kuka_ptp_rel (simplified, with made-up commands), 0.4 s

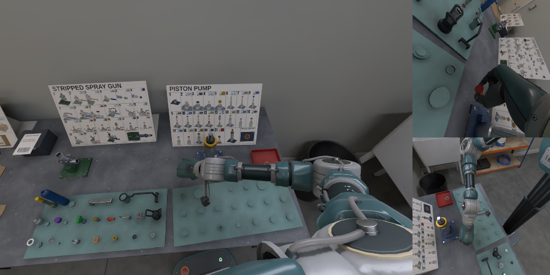R joints 32 42 -77 103 19 -36 3, 445 -32 62, 32 -11 -94, 38 92 2, 9, tips 15 31 124, 15 66 125, 7 45 63, -10 43 56, -22 41 51. Torso joints 873. Base. Head -15 55. Camera 122 -22 784, 55 -15 -82, -26 -97 0

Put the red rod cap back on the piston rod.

PTP_REL {A1 4.14, A2 2.60, A3 -1.53, A4 -0.22, A5 19.47, A6 0.68, A7 0.03}
GRIP(0.0)
